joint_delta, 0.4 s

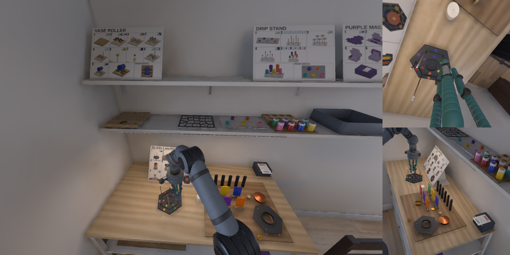R joints -19 -14 55 79 -15 55 39, 575 293 135, -2 -2 -100, -33 -94 3, 28. Torso joints 856. Base. Camera 31 174 918, 88 5 -47, 5 -100 0

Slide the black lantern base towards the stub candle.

R504498536507519441514500 B500500500
